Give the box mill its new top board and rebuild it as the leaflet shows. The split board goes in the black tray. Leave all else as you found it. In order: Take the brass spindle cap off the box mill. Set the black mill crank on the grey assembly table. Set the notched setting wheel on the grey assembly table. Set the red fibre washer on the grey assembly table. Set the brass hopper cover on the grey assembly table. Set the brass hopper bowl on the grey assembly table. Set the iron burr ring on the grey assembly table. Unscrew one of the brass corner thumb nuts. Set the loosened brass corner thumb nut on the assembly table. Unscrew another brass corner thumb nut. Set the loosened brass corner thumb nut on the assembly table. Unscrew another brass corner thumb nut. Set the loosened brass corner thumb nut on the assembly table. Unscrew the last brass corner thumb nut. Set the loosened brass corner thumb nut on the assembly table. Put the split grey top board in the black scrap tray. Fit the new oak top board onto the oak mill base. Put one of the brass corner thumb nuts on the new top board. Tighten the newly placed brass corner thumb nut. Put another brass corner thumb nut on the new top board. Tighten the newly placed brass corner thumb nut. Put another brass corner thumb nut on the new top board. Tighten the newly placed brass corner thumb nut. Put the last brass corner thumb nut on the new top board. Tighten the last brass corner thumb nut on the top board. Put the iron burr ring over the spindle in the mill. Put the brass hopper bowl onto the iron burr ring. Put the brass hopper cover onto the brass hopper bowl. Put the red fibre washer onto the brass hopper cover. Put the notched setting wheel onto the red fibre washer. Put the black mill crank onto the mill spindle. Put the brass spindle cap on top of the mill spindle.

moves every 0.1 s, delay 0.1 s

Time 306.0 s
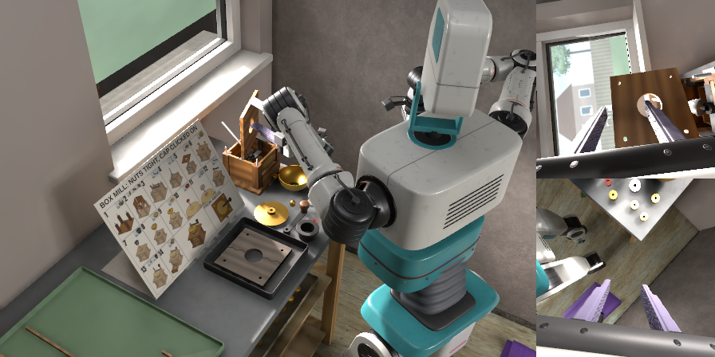C540 R606767580500600500500500600061e678702601 L494749617431500572501600501075e515689531

L495500505
L495500505
L497500503
hold
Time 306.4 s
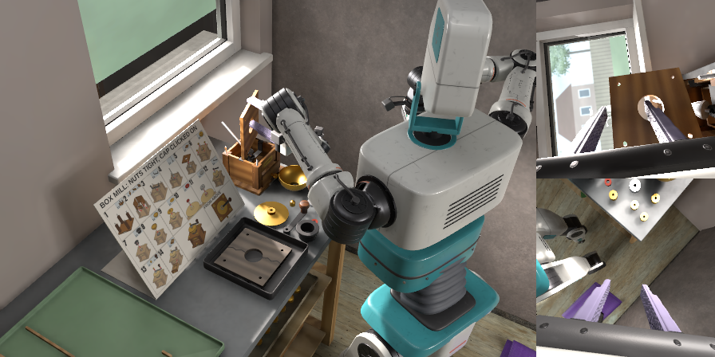C540 R606767580500600500500500600061e678702601 L492749619431500572501600500075e514690531

hold
L500500500500500500460
L500500500500500500460
L500500500500500500460
hold
L500500500500500500460
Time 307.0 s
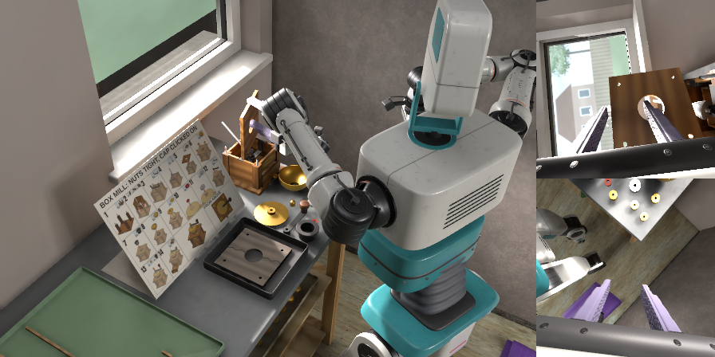C540 R606767580500600500500500600061e678702601 L492749619431500572501600500061e514690531

L500502500499500500460
L500503500499500500490
L500502500499500500490
L500502500499500500490
R500500500
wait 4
L500497500
L500492500
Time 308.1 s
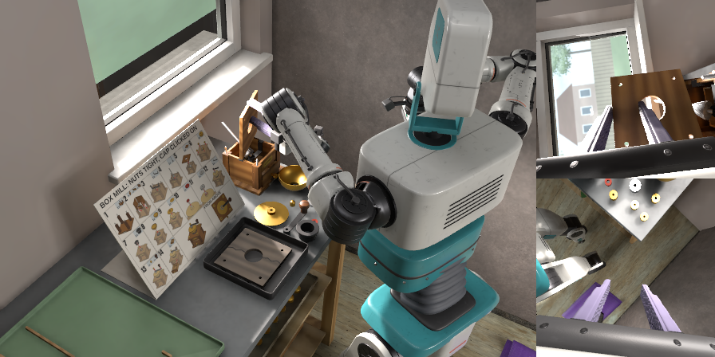C540 R606767580500600500500500600061e678702601 L492748619431500572500600501052e514690530

L500487500500500500500
L500486500
L500486500501500500500
L500487500
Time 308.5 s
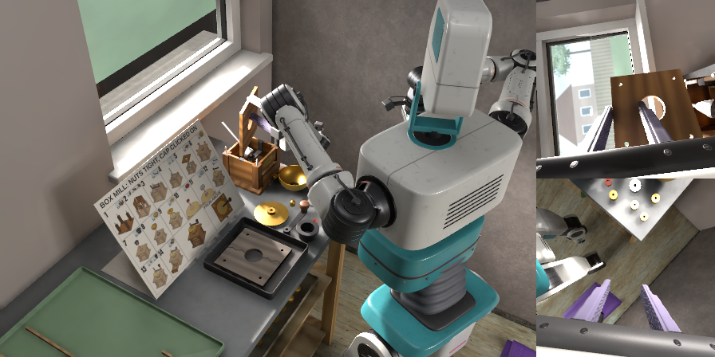C540 R606767580500600500500500600061e678702601 L492744619431500572501600500052e514686529

L500488500
L500488500
hold
L500497500
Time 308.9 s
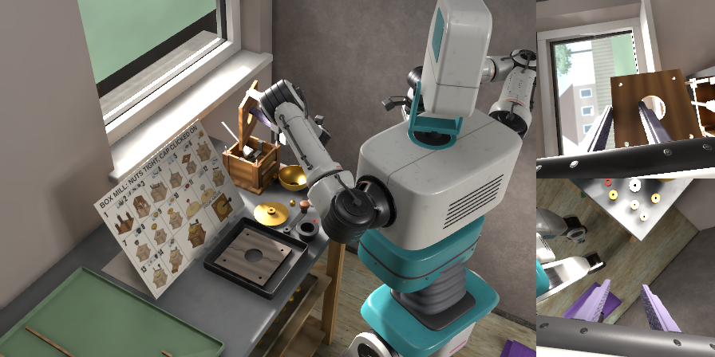C540 R606767580500600500500500600061e678702601 L492739619431500572501600501052e513682528

hold
hold
L500494494502499495500
L500489488503499490500
L501485483504499486500
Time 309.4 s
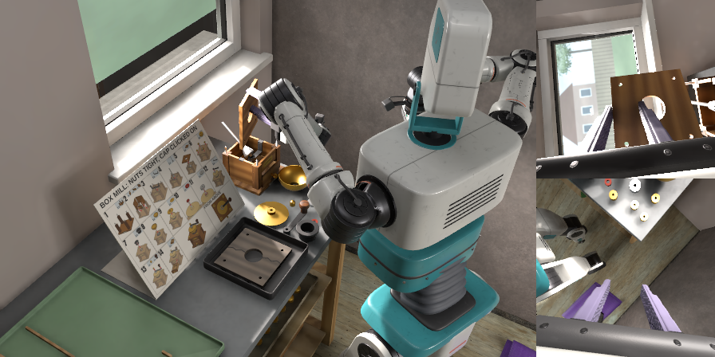C540 R606767580500600500500500600061e678702601 L492737618430501572504600502052e512681527

L501486482504498484500
L501491481504497484500
L502497481504497484500e485489483
L502503480505497484500e486493485
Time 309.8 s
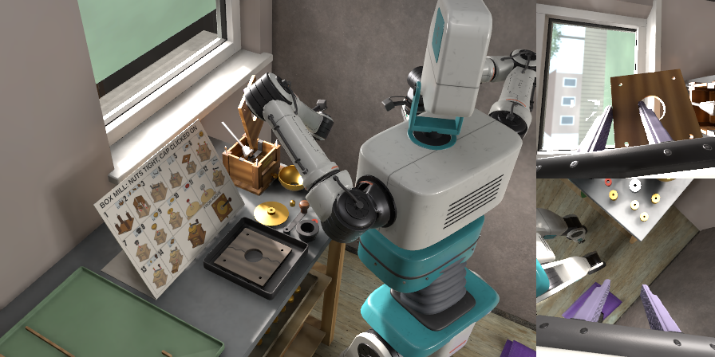C540 R606767580500600500500500600061e678702601 L492732610430514570527596507052e505673518

L502505480505496483500
L502507480504495483500
L502506480504495484500
L502507480504494484500
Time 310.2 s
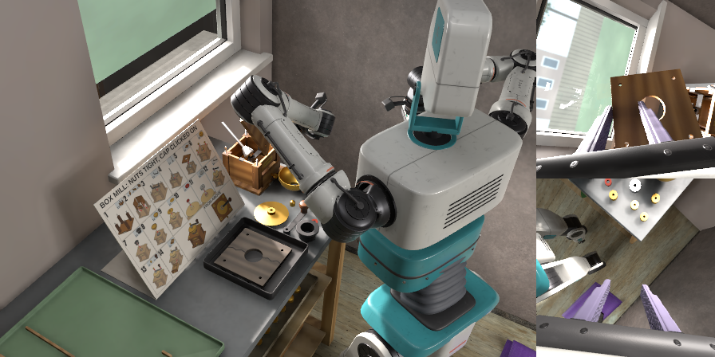C540 R606767580500600500500500600061e678702601 L493734601432528568550585515052e498671512

L501507480504494484500
L501507480503493484500
L502507479503493484500
L503506479504492484500e489501486
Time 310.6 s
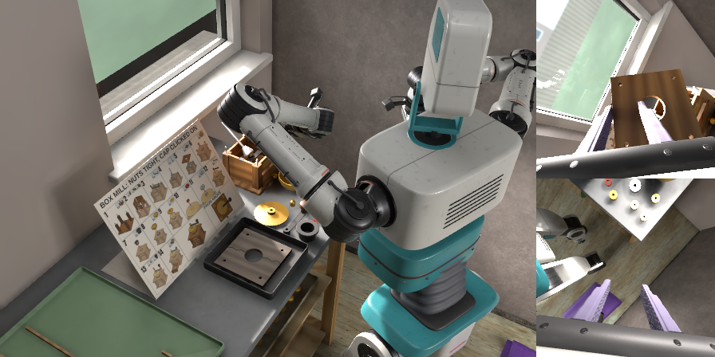C540 R606767580500600500500500600061e678702601 L494737593434540563567570525052e491672505

L503506480503492485500e490501487
L502506480503491485500e490502487
L502507479503490485500
L502507479503490485500
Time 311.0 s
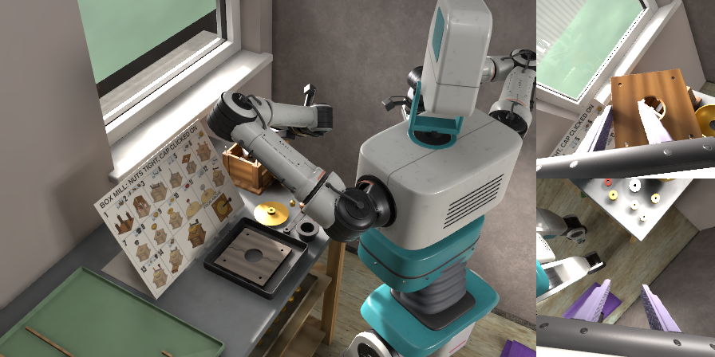C540 R606767580500600500500500600061e678702601 L495740584438553558578551537052e486673499

L502506479502490486500
L503506479502490486500
L503506479502489486500
L503506479502488487500
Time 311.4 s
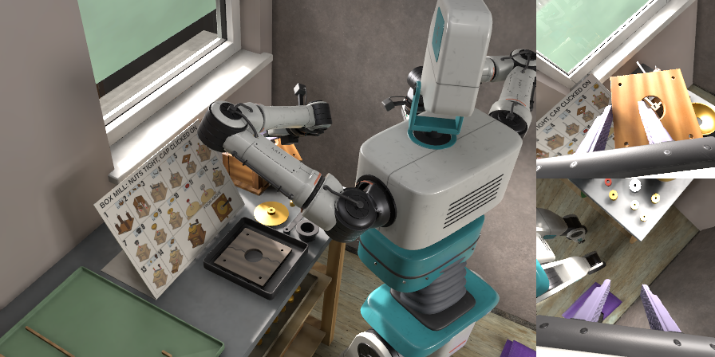C540 R606767580500600500500500600061e678702601 L496743574442564551580532550052e482675493

L502506480502488487500
L502506479502488487500
L503505479501488487500e494501486
L503505479501487488500
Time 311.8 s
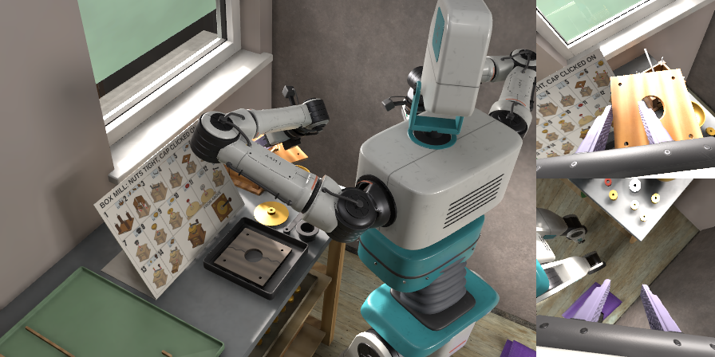C540 R606767580500600500500500600061e678702601 L497746565448574543574515565052e478678487

L503505479501487488500
L503506479500487489500
L503505481500487490500
L502504484500489492500
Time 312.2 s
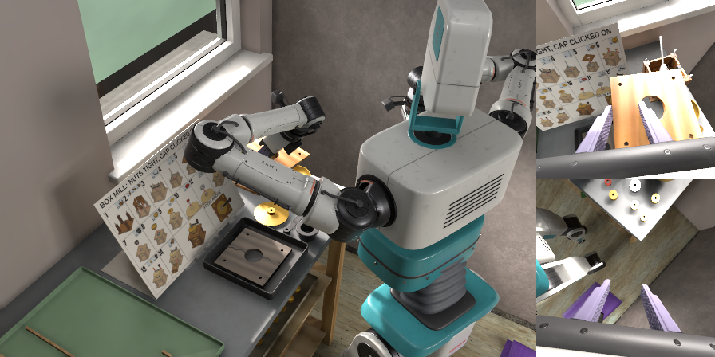C540 R606767580500600500500500600061e678702601 L498748556455582534562502579052e476679482

L502503488500492494500
L501501493500496496500
hold
L500500500500500500500
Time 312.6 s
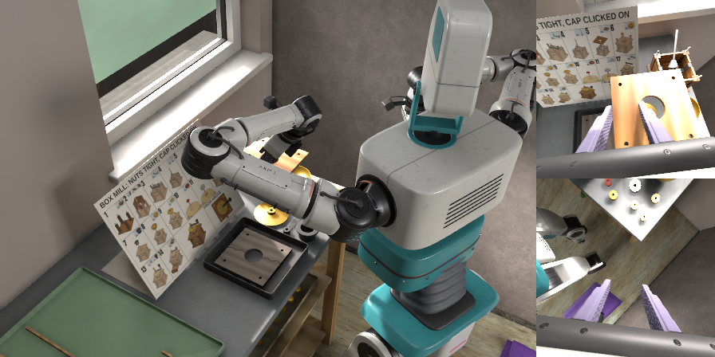C540 R606767580500600500500500600061e678702601 L499750550459587528552497586052e474680479

hold
hold
hold
B500500503
B500500511
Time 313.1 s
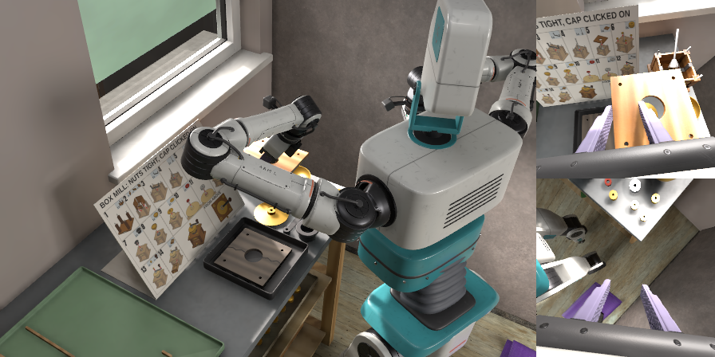C540 R606767580500600500500500600061e678702601 L499750550459587528552497586052e474680479

B501500523
B501500536
R499500500 B501500547
L500499499 B501500556
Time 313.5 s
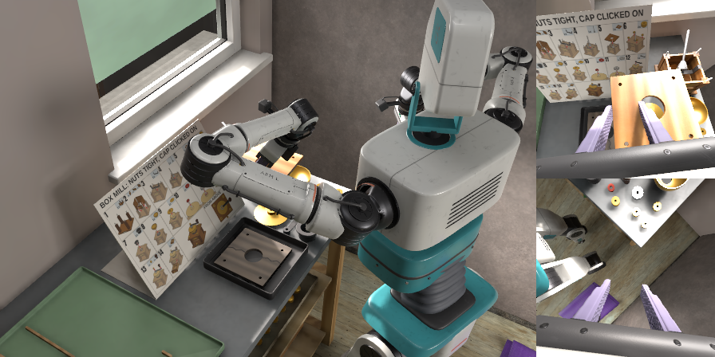C540 R600767580500600500494500600061e670702605 L495750544457587525546497589052e475680471

L500499499 B502500564
B502500571
R499500500 L499500499500499500500 B502500575
B502500576
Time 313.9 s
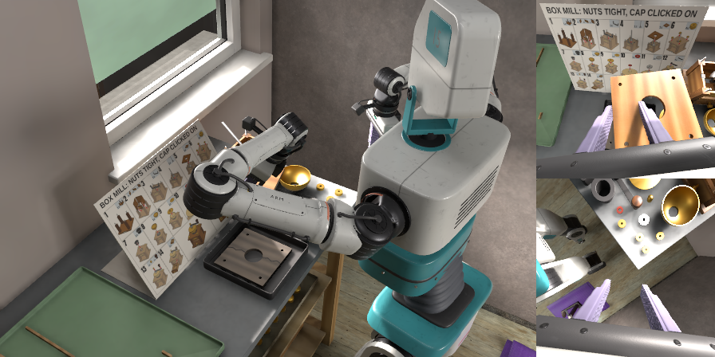C540 R581767579500600500475500597061e646702617 L485750523453587517528497596052e480680447

B502500576
B502500574
B502500570
B502500564
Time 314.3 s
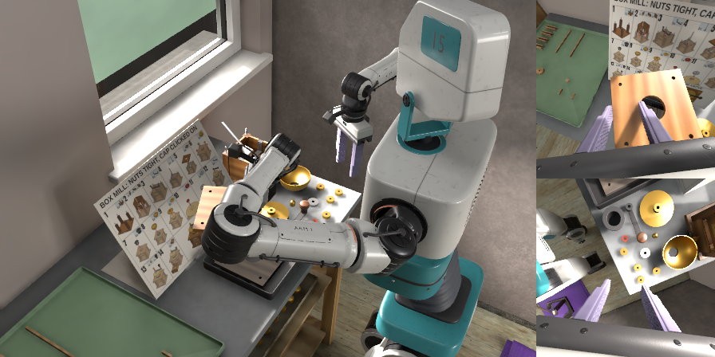C540 R560767572500600500453500588061e614702624 L479750496450587505505497600052e491680421

B502500556
R501500500 L501499501 B501500547
B501500536
L500499501 B501500524
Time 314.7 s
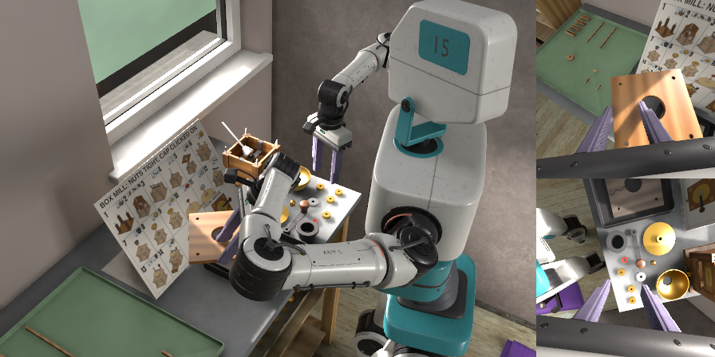C540 R545767564500600500439500579061e589702625 L479750475450587496487497599052e504680404

R500500501 B501500511
R501500501 L500500502
R501500501
hold
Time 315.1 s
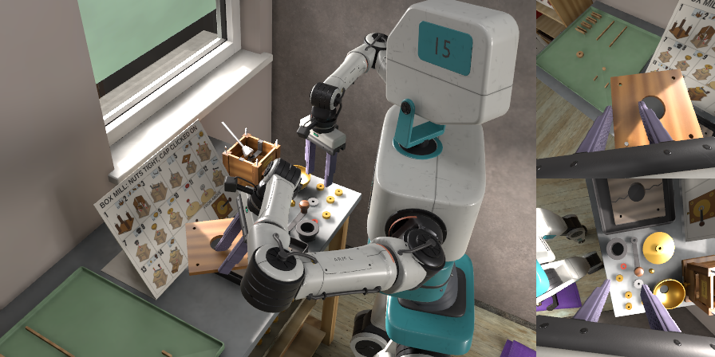C540 R542767562500600500435500576061e583702624 L479750470451587494483497598052e507680400

hold
R494486506500490500500
R487472514501479501468
R477470523501474501500
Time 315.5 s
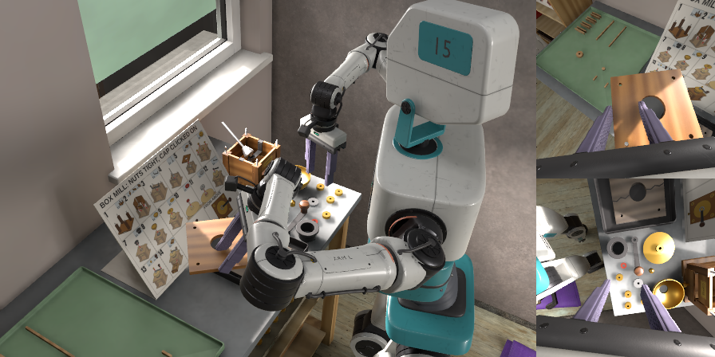C540 R541765563500600500431500572061e584701624 L479750470451587494483497599052e507680400

R469475530501472500500
R465480535501471500500
R463483536502472501500
R463486536502473501500
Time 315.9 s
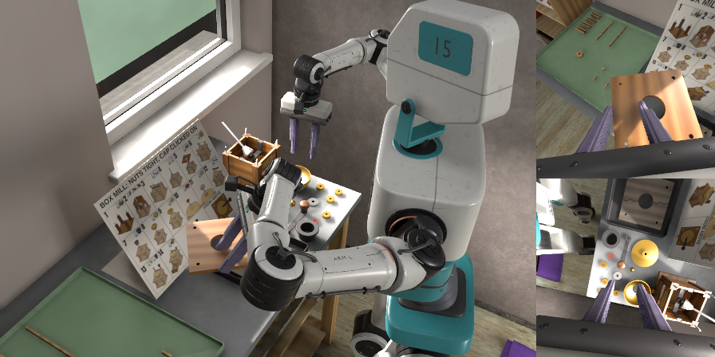C540 R529754575499600500408499539034e584699624 L479750470450587494483497599052e507680400

R463487536502473501500e489493496
R462486537502473501500
R462486537503473502500
R462486537503473501500
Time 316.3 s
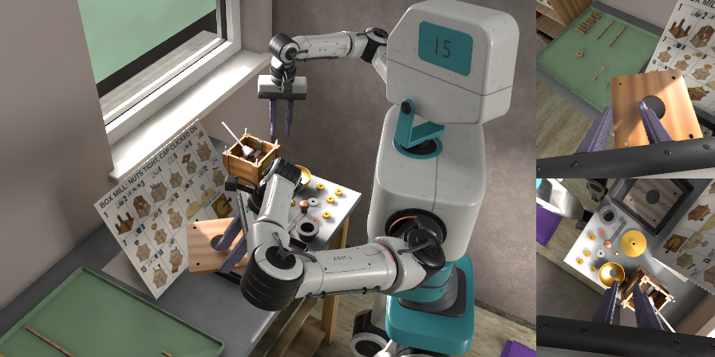C540 R515748589499600501400498504029e579697623 L480750470450587494483497599052e507680400

R462486537503473501500
R461486537503473501500
R462487537503474501500
R462487537503474501500
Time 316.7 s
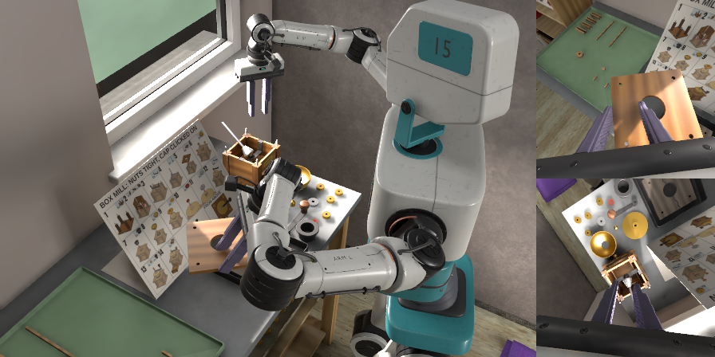C540 R496741607497600503408498460029e570695618 L480750470450587494483497599052e507680400

R463487536503475501500
R469489529503479501500
R477492521503484501500
R488496512503491501500
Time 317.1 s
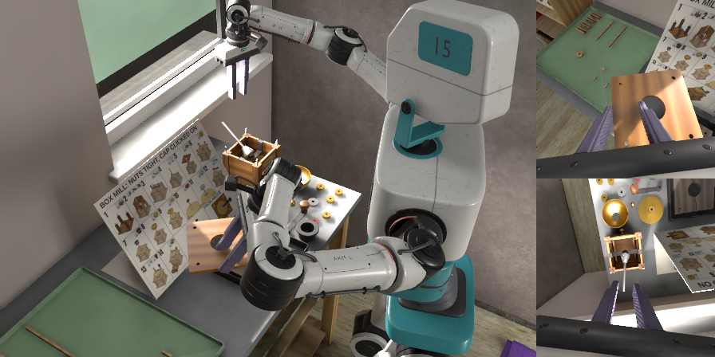C540 R482736621496600503428499431029e556690609 L479750470450587494483497599052e507680400

R496499505
R499500502
hold
R499500500500500500500 L500500500
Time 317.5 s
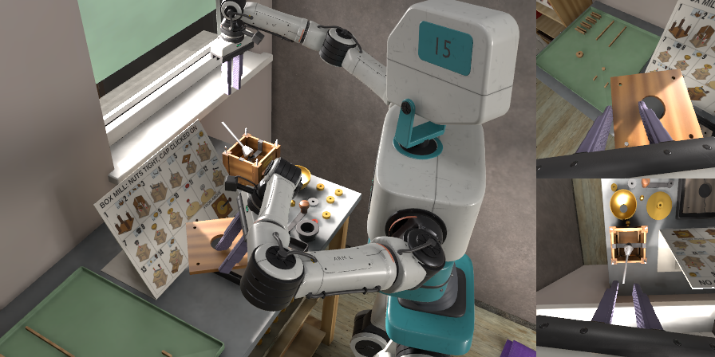C540 R479735625495600505434500425029e553689606 L480750470450587494483497599052e507680400

R500504500e500502499 L500503500e500503500
R500510500e500509500 L500510500e500510500
R500517500e501517501 L500517500e500517500
R500523500e501521501 L500523500e499521500
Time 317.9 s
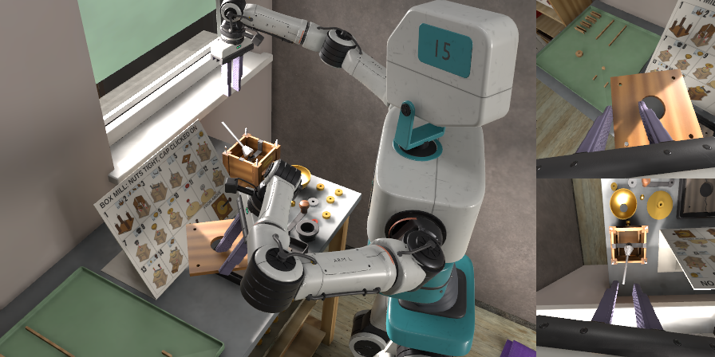C540 R479737625495600505434500425029e553691606 L480752470450587494483497599052e507682400

R500525500e501522502 L500524500e499522501
R500521500e501520501 L501520501e500519500
R500520500e500519500 L501519501e500519500
R500518500e500519499 L500518500e500520500
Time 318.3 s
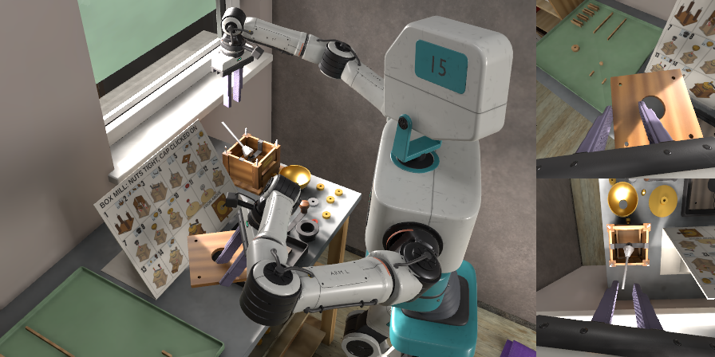C540 R479746625495600505434500425029e553700606 L479761470451587494483497598052e506691400

R500518499e500519500 L500518500e500520499
R500519499e500519500 L500518500e501519500
R501520500e500520500 L500519500e501519500
R500521500e500521500 L500520500e500521500
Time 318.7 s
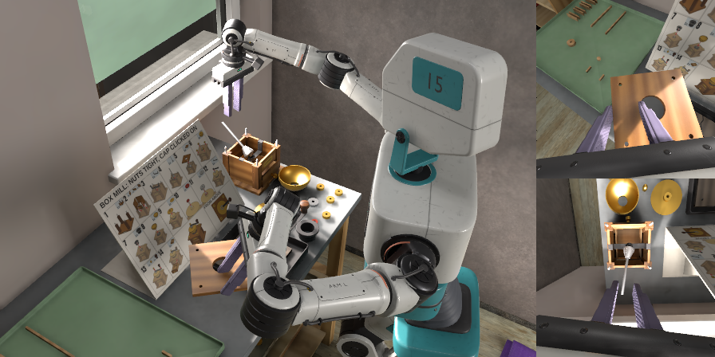C540 R479755624495600505434500425029e553708606 L480770470451587494483497598052e506700400

R500519500e500520500 L500518500e500520500
R500518500e500518499 L500517500e501518500
R500514500e499517498 L500514500e502517499
R500508500e498512498 L500509500e501512499
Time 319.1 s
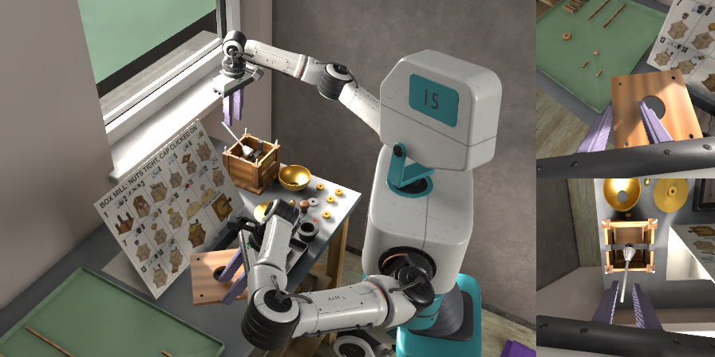C540 R479764624495600505434500425029e553717606 L479779470450587494483497599052e507708400

Re499504499 Le501505500
hold
hold
hold
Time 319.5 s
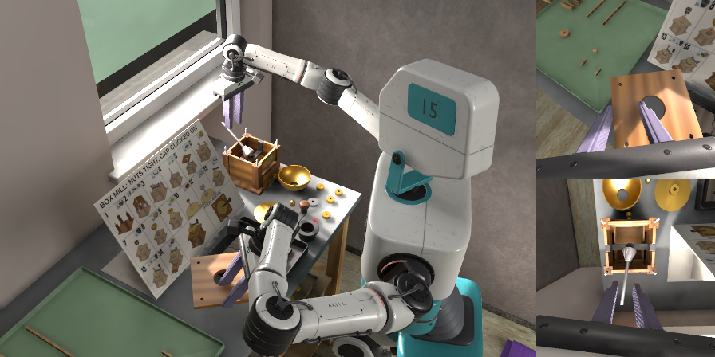C540 R479766624495600505434500425029e553720606 L479781470450587494483497599052e507711400

R500509501
R500516502500501500500
R500519502
R500517501
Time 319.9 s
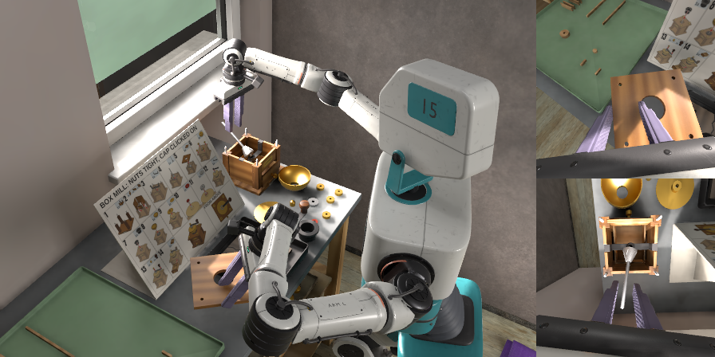C540 R479770625495600505433500426029e553722607 L479781470450587494483497599052e507711400

R499514501
R499512501
R499511501
R500511501
